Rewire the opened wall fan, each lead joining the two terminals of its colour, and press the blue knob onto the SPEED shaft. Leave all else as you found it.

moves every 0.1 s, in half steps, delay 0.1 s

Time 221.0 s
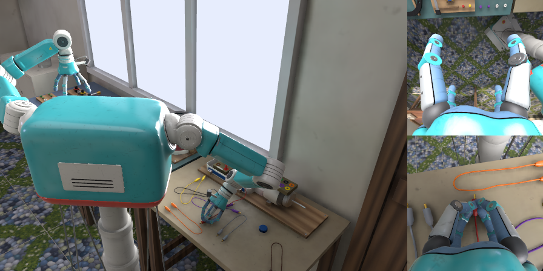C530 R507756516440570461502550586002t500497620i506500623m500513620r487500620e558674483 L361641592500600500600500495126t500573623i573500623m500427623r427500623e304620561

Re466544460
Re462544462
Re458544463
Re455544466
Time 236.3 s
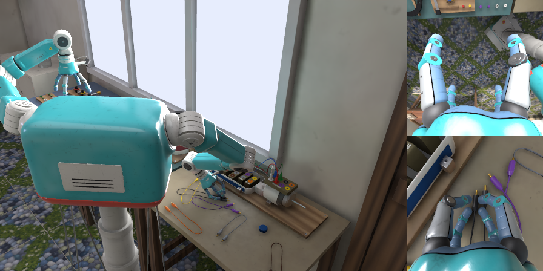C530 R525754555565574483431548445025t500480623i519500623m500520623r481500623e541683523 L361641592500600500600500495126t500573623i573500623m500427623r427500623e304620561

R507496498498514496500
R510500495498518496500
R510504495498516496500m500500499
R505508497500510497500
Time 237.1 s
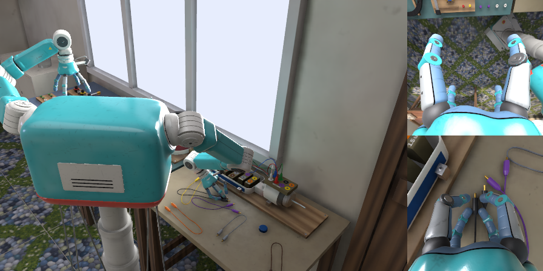C530 R527755554565572474426549454024t500479623i520500623m500517621r483500622e539684524 L361641592501600500600499495126t500573623i573500623m500427623r427500623e304620561

Rt500505500i494500500m500505502r497500502
Rt500505500i494500500
Rt500505500i494500500m500506502r495500501
Rt500505500i494500499
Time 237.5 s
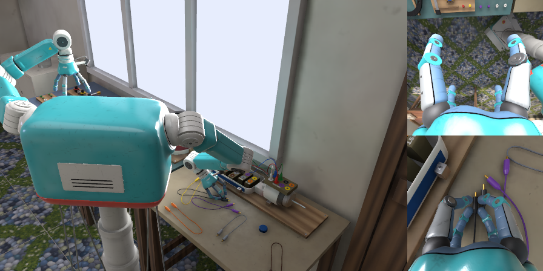C530 R527755554564572474426549454016t500486623i514500624m500516621r485500622e539684524 L361641592501600500600500495126t500573623i573500623m500427623r427500623e304620561

Rt500505500i494500500
Rt500505500i494500500
Rt500505500i495500500
Rt500505500i493500501
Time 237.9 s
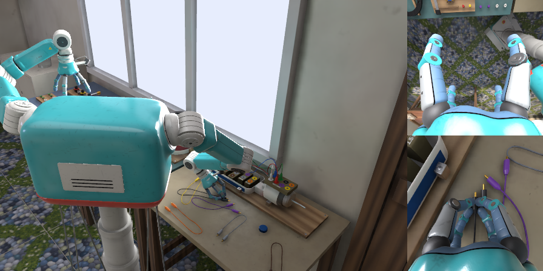C530 R527755554564572474426549454010t500491623i508500624m500516621r485500621e539684524 L361641592501600500600500495126t500573623i573500623m500427623r427500623e304620561

Rt500506500i498500499
Rt500503499i495500498m500503502r498500502
Rt500508495i487500492m500495499r506500498
Rt500508495i486500493r507500498
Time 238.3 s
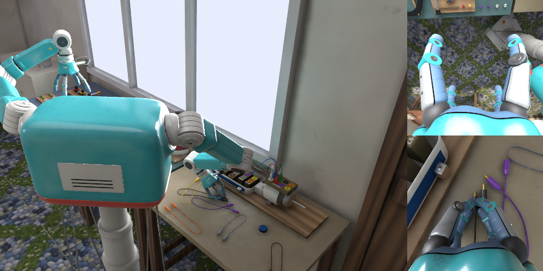C530 R527755554564572474426549454009t500493625i508500625m500516621r485500622e539684524 L361641592501600500600499495126t500573623i573500623m500427623r427500623e304620561

Ri486500493
hold
hold
R503494497
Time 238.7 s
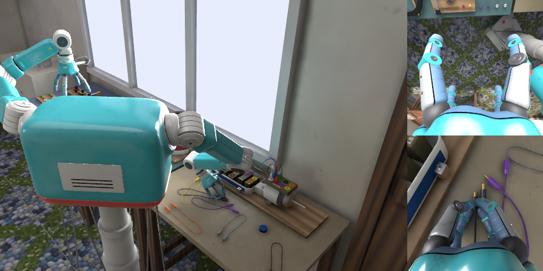C530 R527755554564572474426549454007t500494624i507500625m500515621r486500622e539684524 L361641592501600500600499495126t500573623i573500623m500427623r427500623e304620561

R500478500
R492448503500496500500m500495498e517468520
R477420509500492503500e523444544
R461408514500486506500e518430558
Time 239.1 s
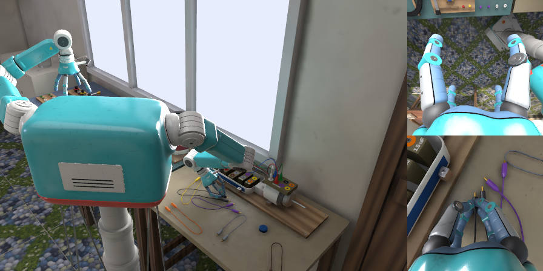C530 R526748555565572475427549452007t500494624i506500625m500515622r486500622e543678528 L361641592500600500600500495126t500573623i573500623m500427623r427500623e304620561

R449408519500478506500e505428565
R439412521499472507500e491428572
R431416525499468507500e480426575
R427422527499464507500e466426576
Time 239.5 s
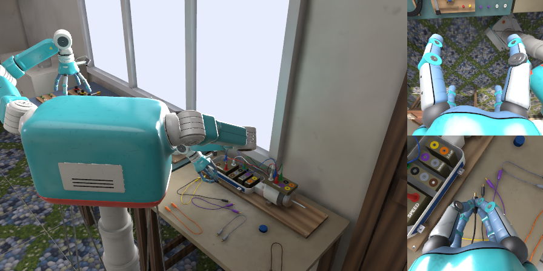C530 R514730560564576487434546440007t500494624i506500625m500515622r486500622e542662543 L361641592500600500600500495126t500573623i573500623m500427623r427500623e304620562

R425426528501462508500e457420574
R425428528500460506500e446416572
R421428530502460504500e434410570
R420432534502458501500e427406563
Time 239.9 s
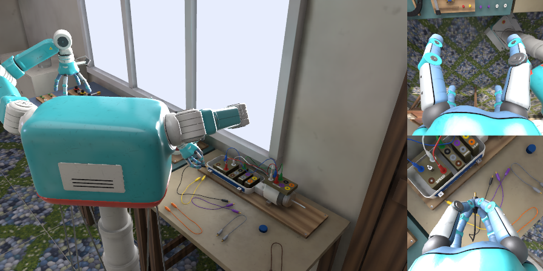C530 R498714567562578506452543424007t500494624i506500625m500515622r486500622e530644559 L361641592500600500600500495126t500573623i573500623m500427623r427500623e304620561

R422444538502458501500e423420550
R424476548503458500500
R432512557503458500500
R452550559503458497500
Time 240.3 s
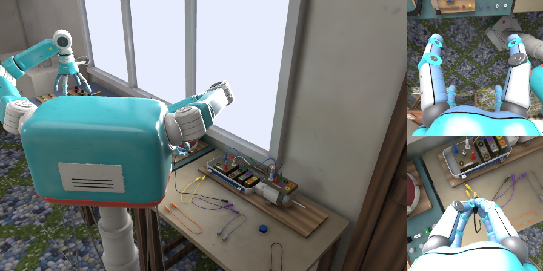C530 R481706577556579525477544413007t500494624i506500625m500515622r486500622e515634567 L361641592500600500600500495126t500573623i573500623m500427623r427500623e304620561

R473576556504460495500
R491592550505462497500
R505594546507464495500
R517592544505466494500
